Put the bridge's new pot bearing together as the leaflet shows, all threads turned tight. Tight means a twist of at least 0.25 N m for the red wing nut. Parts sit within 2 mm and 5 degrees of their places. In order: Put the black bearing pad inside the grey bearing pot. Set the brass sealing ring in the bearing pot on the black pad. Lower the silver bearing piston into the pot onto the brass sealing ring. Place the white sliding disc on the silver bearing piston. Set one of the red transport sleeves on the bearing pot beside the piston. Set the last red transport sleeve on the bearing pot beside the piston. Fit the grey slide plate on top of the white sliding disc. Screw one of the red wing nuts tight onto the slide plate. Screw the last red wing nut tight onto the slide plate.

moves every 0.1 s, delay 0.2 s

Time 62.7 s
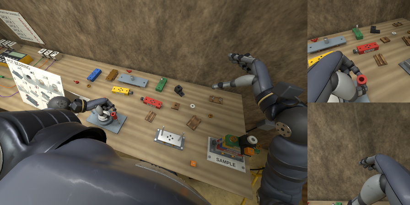C557 R557568322447554566549456575096t515488623i521606624m504606625r487607622l472604602e595620231 L445637318551582475456500410011t515473624i516440626m507455563r490458556l478458551e386595233

L501508500e509512498
L500510500e509511498
L500512500e507509499
L500515500
L500520500
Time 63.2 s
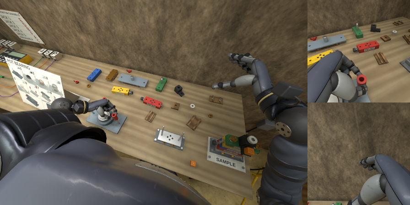C557 R557568322447554566549456575096t515488623i521606624m504606625r487607622l472604602e595620231 L445641318551582475456500410011t515473624i516440626m507455563r490458556l478458551e389599232

L500524500
L500525500
L500523500
L500519499
L500514500500500500500
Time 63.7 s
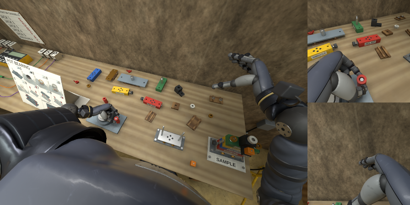C557 R557568322447554566549456575096t515488623i521606624m504606625r487607622l472604602e595620231 L445652318551582475456500410011t515473624i516440626m507455563r490458556l478458551e392603232

L500509500
L500505500
hold
hold
hold
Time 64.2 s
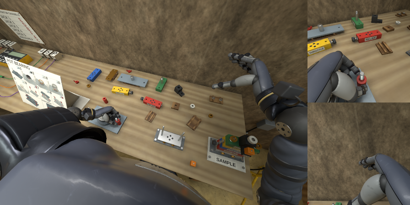C557 R557568322447554566549456575096t515488623i521606624m504606625r487607622l472604602e595620231 L445658318552582475456500410011t516473624i516440626m507455563r490458556l478458551e394605232

Lt500493499i501507498
Lt500501500i500501500
Lt500501500i500498500
Lt500502500i499497500
Lt500503500i499496500
Lt500507500i500489500m500500502r500501502l500501501
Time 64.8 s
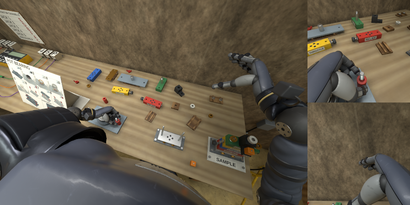C557 R557568322447554566549456575096t515488623i521606624m504606625r487607622l472604602e595620231 L445658318552582475456500410014t515476625i515439626m507455563r490458556l478458551e394605232

Lt500510500i500486500m500501505r501503503l501503503
Lt500505500m500501504r500501506l501502505
Lm499501507r500501504
Lm499500506r500500503l500500502
Lm500500505r500500502l500500502
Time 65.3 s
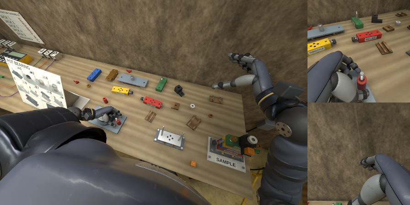C557 R557568322447554566549456575096t515488623i521606624m504606625r487607622l472604602e595620231 L445658318552582475456500410029t515484625i515425626m507456567r490460560l479461554e394605232

Lm500500503r500500502
Lr500500502
Lr500500502l501500502
L496495502r500500502
L489485505
L480479512500494499500l500500501
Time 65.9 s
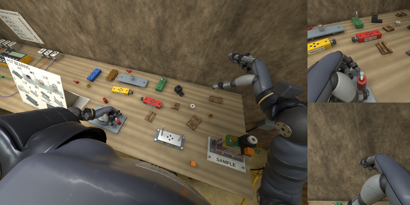C557 R557568322447554566549456575096t515488623i521606624m504606625r487607622l472604602e595620231 L445658318552582475456500410029t515484625i515423626m506457574r490460565l479461558e394605232

L472478522500485497500
L468482530500478496500
L467489535500475496500
L468494538500475496500
L468495538500475496500
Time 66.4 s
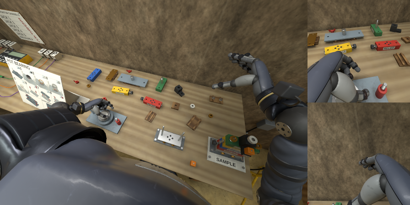C557 R557568322447553566549456575096t515488623i521606624m504606625r487607622l472604602e595620231 L432648329559580488478501402029t515484625i515423626m506457574r490460566l479461560e393604233

L468495538500475496500
L468495538500475496500
L472501533500477497500
L479512523500480497500
L487520512500485498500
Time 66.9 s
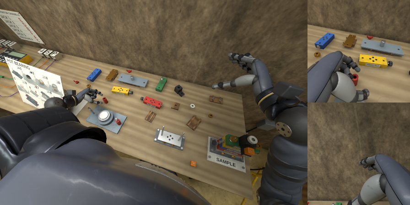C557 R557568322447554566549456575096t515488623i521606624m504606625r487607622l472604602e595620231 L415646350565575516524501403029t515484625i515423626m506457574r490460566l479461560e395608238

L493519505500492500500
L497513501
L499506500
L500502500500500500500
hold
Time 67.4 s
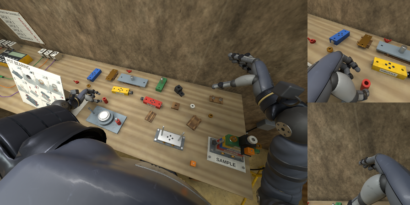C557 R557568322447554566549456575096t515488623i521606624m504606625r487607622l472604602e595620231 L410653355562573528541500409029t515484625i515423626m506457574r490460566l479461560e399613241

hold
hold
L504506500t500495500i500506500
L508512501501499500500
L509515502t500495500i500506500
L508515502500500500500t500495500i500507500
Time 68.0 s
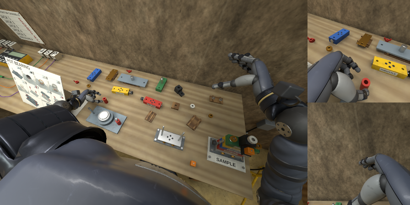C557 R557568322447554566549456575096t515488623i521606624m504606625r487607622l472604602e595620231 L411655356562573528541500409025t515481625i515426626m506457574r490460566l479461560e400614241

L506512502t500496500i500507500
L504508502t500495500i500507500
L502504501t500495500i500507500
Lt499495500i500507500
Lt500495500i500502499
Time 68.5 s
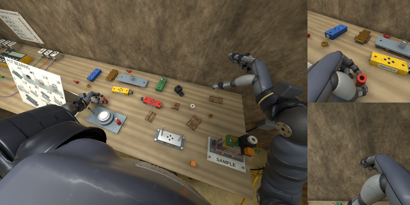C557 R557568322447554566549456575096t515488623i521606624m504606625r487607622l472604602e595620231 L414661357562573528541500409013t515474625i515436626m506457574r490460566l479461560e403617242

Lt500496499i501506498
Lt501491497i502512496m500500498r500500498l500500498
Lt501486496i503517495m500500497r500500497l501500497
Lt501485496m500500497
Lm500500497r500500497l501499497
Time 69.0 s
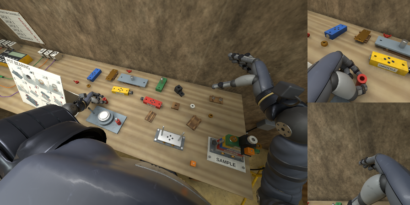C557 R557568322447554566549456575096t515488623i521606624m504606625r487607622l472604602e595620231 L414662357562573528541500409010t515472624i516439626m506456573r490460564l479461558e403617242

L500497500m500500497r500500497
L500487500500499500500m500500497l500500498
L499475498500498500500t503484496m500500497r500500497l500500498
L494466488500494500500
L487463477500491500500m500500497r500499497l500499498
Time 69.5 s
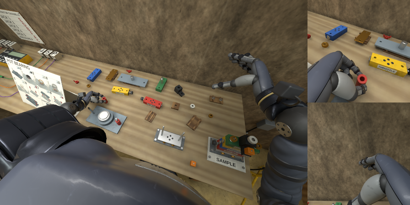C557 R557568322447554566549456575096t515488623i521606624m504606625r487607622l472604602e595620231 L414658356562573529542500409010t514472625i516439626m506456569r490460561l479460555e403617241

L482463470500489500500
L481465467500488500500m500500497l500499498
L480467466500488500500r500499499
L481470468500488500500
L485482474500490500500m500499498r499499499l500499499
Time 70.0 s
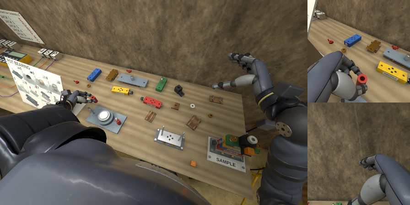C557 R557568322447553566549456575096t515488623i521606624m504606625r487607622l472604602e595620231 L406640344555574539558500418009t515472625i516439626m506456565r490459557l478459552e405612227

L490497481500492500500
L494508490500495500500
L498513497r500499499
L500510500500499500500
hold
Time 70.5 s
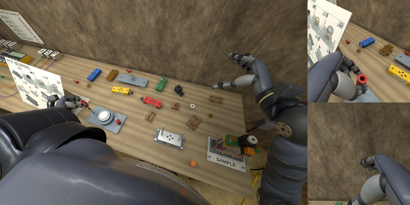C557 R557568322447553566549456575096t515488623i521606624m504606625r487607622l472604602e595620231 L400635333548574547569500428010t515472625i516439626m506455562r490458556l478458551e413609215

hold
hold
hold
L500502500
L501505500500500499500
L501508500
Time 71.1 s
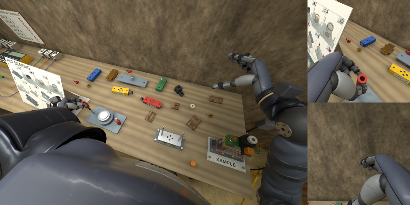C557 R557568322447553566549456575096t515488623i521606624m504606625r487607622l472604602e595620231 L400637333548574547570500428010t515472625i516439626m506455562r490457556l478458551e414610215

L500510499
L500512499t503484496
L500515500
L500520500
L500524500
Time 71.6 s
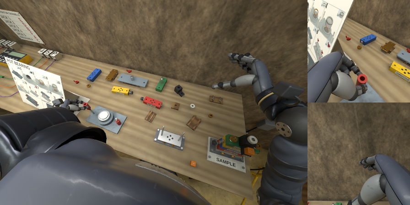C557 R557568322447554566549456575096t515488623i521606624m504606625r487607622l472604602e595620231 L400642333549573547570500428010t516472625i516439626m506455562r490457556l478458551e415611215

L500525500
L500524500
L500519500
L500514500
L500508500
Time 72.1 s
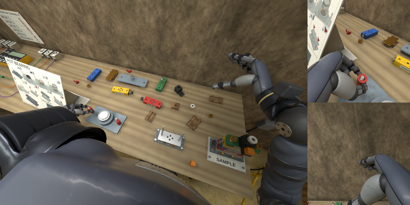C557 R557568322447554566549456575096t515488623i521606624m504606625r487607622l472604602e595620231 L400655333549573547570500428010t516472625i516439626m506455562r490457556l478458551e417613217

L500505500
hold
hold
hold
Lt501492498i500508498
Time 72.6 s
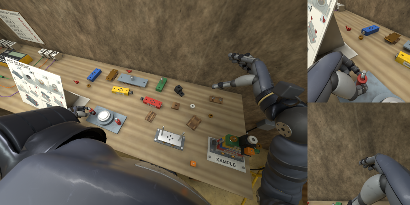C557 R557568322447554566549456575096t515488623i521606624m504606625r487607622l472604602e595620231 L400659333549573547570500428010t516472625i516439626m506455562r490457556l478458551e417613217

Lt500501500i500501500
Lt500502500i500499500
Lt500503500i500498500
Lt500503500i500496500
Lt500506499i500491499m500500502r500501502l500501501
Li500491499m500501507r500502506l501502505
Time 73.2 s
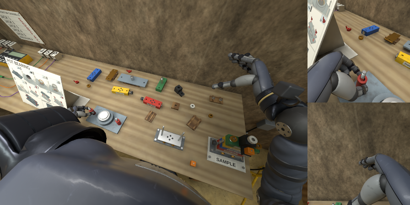C557 R557568322447554566549456575096t515488623i521606624m504606625r487607622l472604602e595620231 L400658333549573547570500428014t516475625i516437626m506455562r490457556l478458551e417613217

Lt499502500m500502508r500501504l500501504
Li499498500m500501507r500501503l501502504
Lm500500505r500501505l501501504
Ll501501504
Lm500500502r500500504
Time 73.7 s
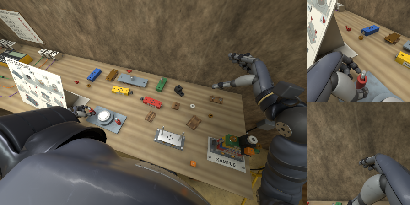C557 R557568322447554566549456575096t515488623i521606624m504606625r487607622l472604602e595620231 L400658333549573547570500428022t515479624i516428625m506457570r490459560l478460555e417613217

L498494497
L493482493l500500501
L498474500
L513473517
L524478529
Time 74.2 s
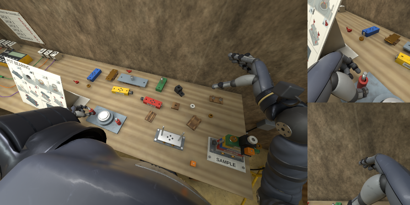C557 R557568322447554566549456575096t515488623i521606624m504606625r487607622l472604602e595620231 L399655332549573547570500428022t515479625i515428626m506457574r490460566l479461559e416612215

L526483532e503517525
L522489527e494508520
L515493519e488501514
L509496510e490499508
hold
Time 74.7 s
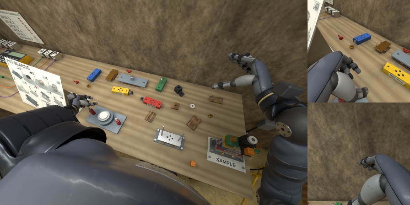C557 R557569322447554566549457575096t515488623i521606624m504606625r487607622l472604602e594620231 L408645344549573547570500429022t515479625i515428626m506457574r490460566l479461559e416618224

hold
L500500500
hold
Lt500501500i500498500m500499501
Lt500508501i501490502m499499510
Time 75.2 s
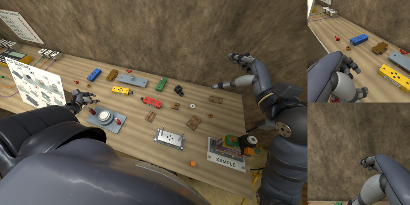C557 R557568322447554566549456575096t515488623i521606624m504606625r487607622l472604602e594620231 L411644347549573547570500428022t515479625i515428626m506457574r490460566l479461560e414618227

Lt500519501i502482501m498486535
Lt500528499i505473499m499458548
Lt500525497i507477497m500445538
Li506486497m502453516
Lm502474502
Lm501489499
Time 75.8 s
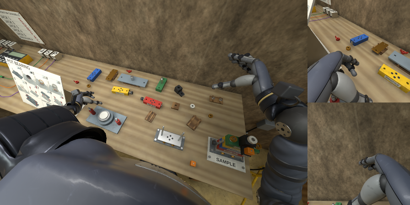C557 R557568322447554566549456575096t515488623i521606624m504606625r487607622l472604602e594620231 L411644347549573547570500428081t515506625i520399626m505420623r490460566l479461560e414618227

Li501496499
hold
hold
hold
hold
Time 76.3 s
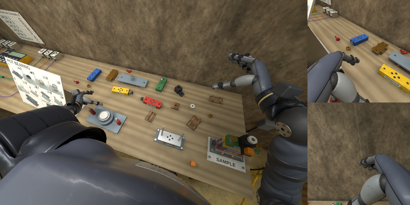C557 R557568322447554566549456575096t515488623i521606624m504606625r487607622l472604602e595620231 L411644347549573547570500428096t515512623i523396625m506394625r490460566l479461560e414618227

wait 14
L496488496t500490502i500506501m500506500e488490495
L493478494500502501500t500483502i500513501m500512500e480484494
L502477505499509506500t500484501m500512500e472485507
L514483521498515511500t500489500m500512500e467490527
L525493535498519513500t500489500i500507499m500512500
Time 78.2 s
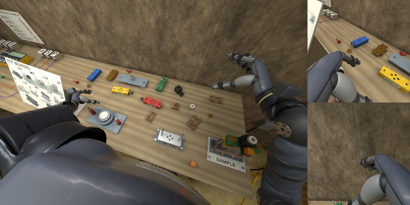C557 R557569322447553566549456575096t515488623i521606624m504606625r487607622l472604602e594620231 L409638346549574546568501427081t515500625i523406627m506403625r490460566l479461560e410614225

L531502541498520513500t500493500i500510500m500512500
L533505543498521514500t500493500i500511500m500512500
L534505542498521514500i500509500m500505500
L534505541498520513500i500504500m500504500
L534505541498520513500t500502500i500501500m500501500
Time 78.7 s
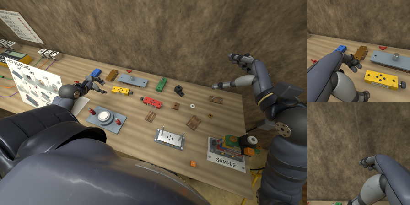C557 R557569322447554566549456575096t515488623i521606624m504606625r487607622l472604602e595620231 L423637364542587526536510407052t515487625i523419626m506421625r490460566l479461560e395611248

L534506542498520514500t501494499i500503499m500505499r500500499l500500499
L535506542498520514500t500498500i500502500m500501500r500500501l501500500
L534505542498520513500t500493499i500504499m500503499r500500499
L534505541499520513500t500501500i500499500m500498500r500500501l500500501
L535506541499520513500t500501500i500499500
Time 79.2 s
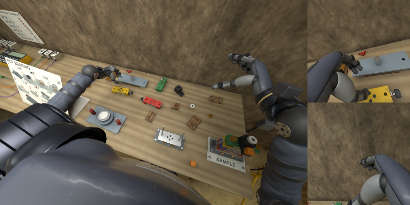C557 R557569322447554566549456575096t515488623i521606624m504606625r487607622l472604602e595620231 L441641386525596509497510401044t515483624i523424625m506425625r490460566l479461559e390604282

L535508539498520513500m500498501
L529513531498518512500
L521518520499515509500
L512519509500510505500
L505516502
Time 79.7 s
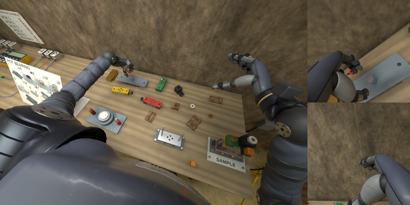C557 R557569322447554566549456575096t515488623i521606624m504606625r487607622l472604602e594620231 L455646404503600500462501407045t515483624i523423625m506423625r490460566l478461560e405600310

L501510500501501501500
hold
L501500500500500500500
hold
L500500500t500496500i500504500m500504500
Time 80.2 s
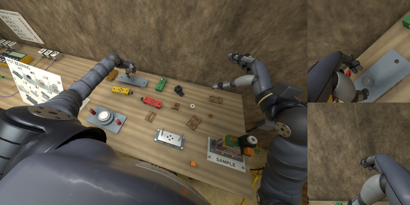C557 R557569322447554566549456575096t515488623i521606624m504606625r487607622l472604602e595620231 L457652406499600500456500410045t515483624i523423625m506423625r490460566l478461560e411602313

L500505499t500488500i500512500m500512500
L501511499500500499500m500512500
L502515499t500489500i500511500m500511500
L501515499t500497500i500505500
L501512499t500499499i500501499m500501499r500500499
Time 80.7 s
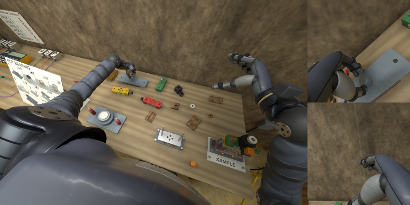C557 R557569322447554566549456575096t515488623i521606624m504606625r487607622l472604602e595620231 L457655406500600500456500410024t515472624i523434625m506434625r490460566l478461560e411602313

L501509499t502485495i499505498m500506497r500500498l501499498
L500505500t503474490i498511496m499511494r500500497l501500497
L500502500t504468487i498514495m499515493r500500497l501500497
Lt504468486i498514495m499515493r500500497l501500497
Lt504467486i498516495m499517493r500500497
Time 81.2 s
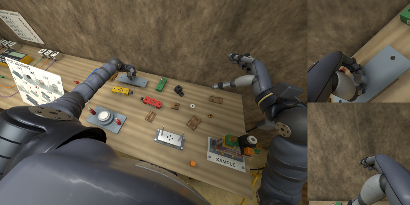C557 R557569322447553566549456575096t515488623i521606624m504606625r487607622l472604602e595620231 L458659406501600500456500410017t515470623i523438624m506437624r490460564l479461557e413604313

Lt504468487i498515495m499516493r500500497l500500498
Lt504470488i498514495m500515494r500500497l500500498
Lt504473490i498512496m501513495l500500498
Lt503477492i498510497m500511496r500499497l500499498
Lt502480493i498508497m499510496l500499498
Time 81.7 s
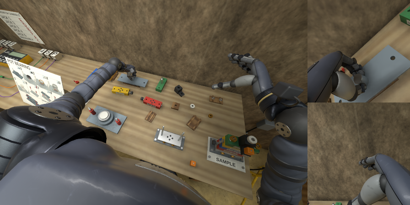C557 R557569322447553566549456575096t515488623i521606624m504606625r487607622l472604602e595620231 L458659406501600500456500410016t515470624i524439625m506438625r490460560l479461554e413604313

Lt502482494i498507497m499508496
Lt502480493i498508497m500510496r500499499l500499499
Lt504469487i498514495m500515493
Lt504466485i498516494m500516492r499499499l500499499
Lt504465485i498517494m500518492r499499499
hold
Lt504465484r500499499
hold
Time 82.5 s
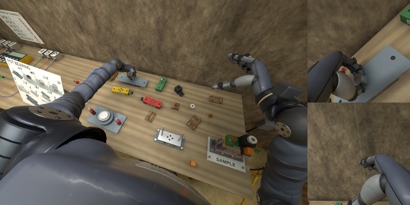C557 R557569322447553566549456575096t515488623i521606624m504606625r487607622l472604602e595620231 L458659406501600500456500410016t515470624i524439625m508438625r490458556l478458551e413604313

hold
L501501500
L501499500
L501496500
L501492500
L501486500
L501479499
L500469498
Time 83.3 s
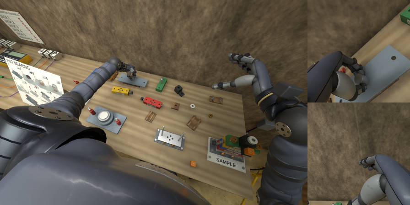C557 R557569322447554566549457575096t515488623i521606624m504606625r487607622l472604602e595620230 L458659405500600499457499410017t516470624i525439625m509438625r490457556l478458551e413604312

L498464493
L491459481
L486461467500501500500t505465484m496519490
L482464459
L481467456
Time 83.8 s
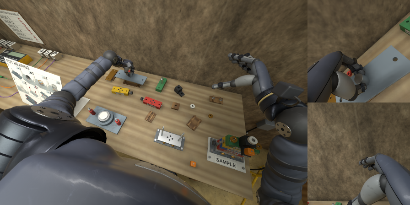C557 R557569322447554566549457575096t515488623i521606624m504606625r487607622l472604602e594620230 L455644400500600500456500410016t515469624i525439625m509437626r490457556l478458551e406600310

L482467457500501500500i496518492
L483468457e464469472
L484469457499502500500e474485467
L483472456e481499461
L481478454500501500500e486508455
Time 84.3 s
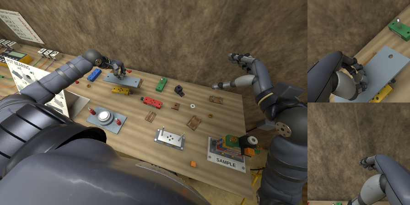C557 R557569322447554566549457575096t515488623i521606624m504606625r487607622l472604602e595620230 L446630378500600500455500411014t517468624i526439625m503439625r490457556l478458551e385586296

L479485452e491513450
L478493451499501500500t502467484e495516445
L478499451e500516442
L479505451e503513439
L479507452500501501500e507508438
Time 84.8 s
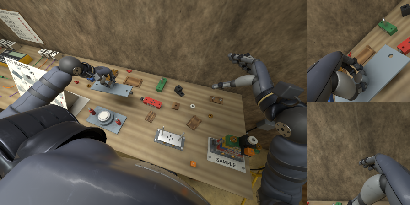C557 R557569322447554566549456575096t515488623i521606624m504606625r487607622l472604602e595620230 L436623354501600500453501412014t517468624i526439625m503439625r490457556l478458551e379591272

L479508452e511505437
L480508453e521511438
L485512462499501500500e527516450
L490516475t501467485i495519492e528519466
L496517488e520514482
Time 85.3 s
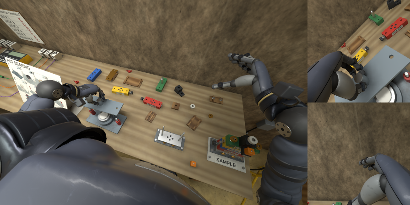C557 R557569322447554566549456575096t515488623i521606624m504606625r487607622l472604602e595620231 L425629330500600500452501412014t516468624i526439625m503439625r490457556l478458551e385597239

L499514496e510508493
L501506500e502502499
Le499500500
hold
hold
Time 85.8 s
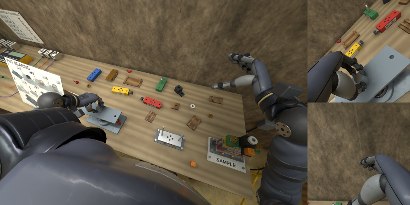C557 R557569322447554566549456575096t515488623i521606624m504606625r487607622l472604602e595620230 L423638325501600500451500413014t516468624i526439625m503439625r490457556l478458551e395603228

hold
hold
hold
L501495498
hold
hold
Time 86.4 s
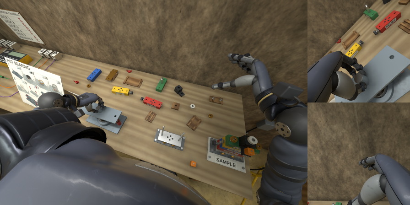C557 R557569322447554566549456575096t515488623i521606624m504606625r487607622l472604602e595620230 L423637325501600499451500413014t516468624i526439625m503439625r490457556l478458551e395603229

Lt501467484i494520491m502518490
hold
L501497499502502499500
L500500498505505498500i499517493m499517492
L500502497505505498500
L500503498503503499500
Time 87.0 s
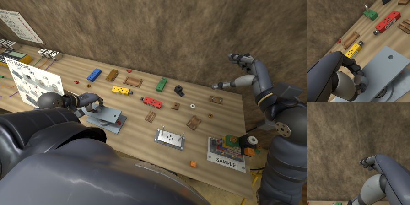C557 R557569322447554566549456575096t515488623i521606624m504606625r487607622l472604602e595620230 L424637325501600500450501413017t514470624i520439625m507438625r490457556l478458551e395603228

L501504499
L501503499
L501502500t507465485i497516493m498518491
L500503499
L500504499
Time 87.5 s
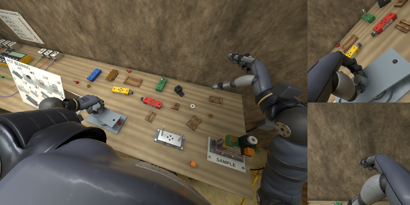C557 R557569322447554566549456575096t515488623i521606624m504606625r487607622l472604602e595620230 L424641324503600505446506416016t511470624i523441624m507437626r490457556l478458551e397603225

hold
Lt508464484i498515494
hold
hold
L500498500
L500493500
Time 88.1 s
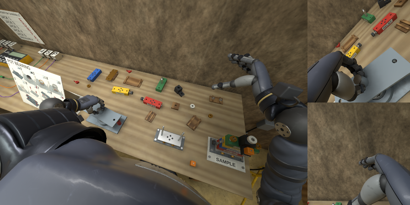C557 R557569322447553566549456575096t515488623i521606624m504606625r487607622l472604602e594620231 L423641325503600506446507416016t512470624i523442624m507438625r490457556l478458551e397604226

L500488500t509464484m499518491
L500484499
L501486498
hold
Li496517492m497517491
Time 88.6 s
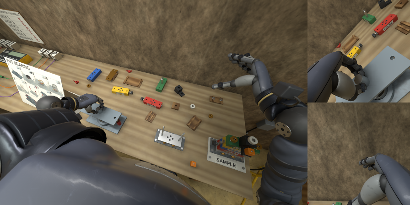C557 R557569322447554566549456575096t515488623i521606624m504606625r487607622l472604602e595620230 L424638324503600505446506416016t515470624i524441625m508438625r490457556l478458551e396603225

hold
hold
Li498517493m499518491
L501496499501501501500
L502499500503502502500t501465484
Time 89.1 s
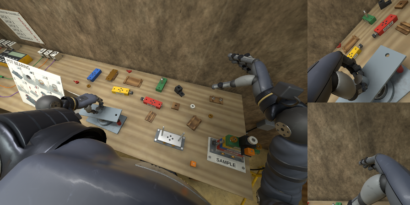C557 R557569322447554566549456575096t515488623i521606624m504606625r487607622l472604602e595620230 L424638324503600505446506416016t518470624i521439625m505439625r490457556l478458551e396602225

L502501500503503502500
L501502500502502501500
L500502499
L500502499t499465484i499517493
L501501499
